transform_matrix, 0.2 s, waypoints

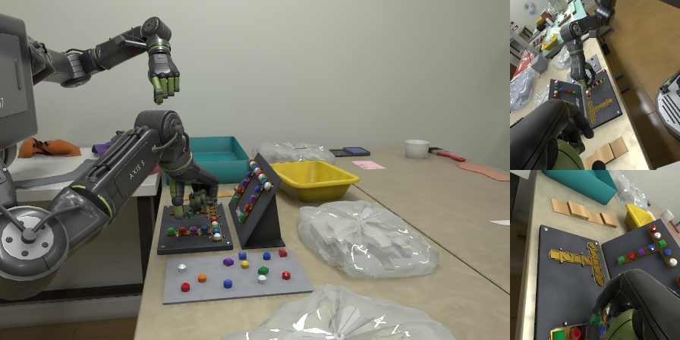R 416 -19 800, 0 -1 -100, 56 83 0, 2, tips 18 33 106, 19 57 108, 6 44 69, -10 41 62, -21 39 56. L 342 338 997, 0 0 -100, -17 99 0, 17, tips 17 -25 106, 17 -70 108, 6 -44 74, -10 -40 66, -21 -39 59. Base. Camera 420 -847 1098, 15 96 -23, 99 -15 0
right matrix: -0.827 0.562 0.001 0.416 0.562 0.827 -0.006 -0.019 -0.004 -0.004 -1.000 0.800; gripper: 0.002; thumb: 0.018 0.033 0.106; index: 0.019 0.057 0.108; middle: 0.006 0.044 0.069; ring: -0.010 0.041 0.062; little: -0.021 0.039 0.056
left matrix: -0.986 -0.166 -0.003 0.342 -0.166 0.986 0.005 0.338 0.002 0.005 -1.000 0.997; gripper: 0.017; thumb: 0.017 -0.025 0.106; index: 0.017 -0.070 0.108; middle: 0.006 -0.044 0.074; ring: -0.010 -0.040 0.066; little: -0.021 -0.039 0.059
base: 0.000 0.000 0.000

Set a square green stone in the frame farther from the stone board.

right matrix: -0.923 0.385 -0.007 0.397 0.385 0.923 -0.002 0.025 0.005 -0.004 -1.000 0.797; gripper: 0.000; thumb: 0.017 0.034 0.105; index: 0.018 0.055 0.107; ring: -0.010 0.041 0.061
left matrix: -0.986 -0.166 -0.002 0.342 -0.166 0.986 0.005 0.338 0.001 0.005 -1.000 0.997; middle: 0.006 -0.043 0.074
